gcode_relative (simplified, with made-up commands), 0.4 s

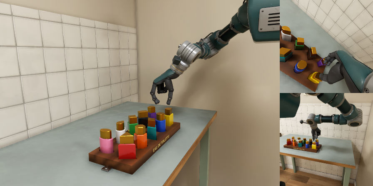R 413 -18 125, -2 0 -100, 100 5 -2, 35, tips 18 22 125, 24 71 125, 6 71 125, -10 40 66, -22 39 60. Base. Camera 84 750 316, 49 -85 -18, -87 -49 -3

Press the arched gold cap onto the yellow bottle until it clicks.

G91 G1 X-1.3 Y0.9 Z47.5 A0.3 B0.1 C13.0 S71.7
M100 (thumb) -3.6 -15.8 -1.4
M100 (index) 0.0 16.5 0.1
M100 (middle) 0.0 16.4 0.1
